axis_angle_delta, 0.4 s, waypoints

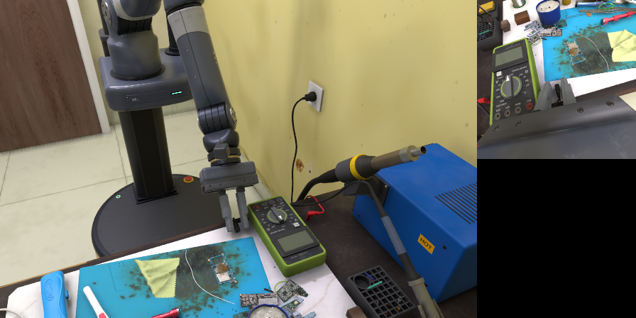R 661 86 22, 73 -9 -68, -6 -100 7, 20. Camera 1131 -94 541, -76 30 -58, 37 93 -1

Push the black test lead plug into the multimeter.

position: 0.0 0.0 -0.2; rotation: 0.55 -0.79 -0.28 0.1; gripper: 0.0
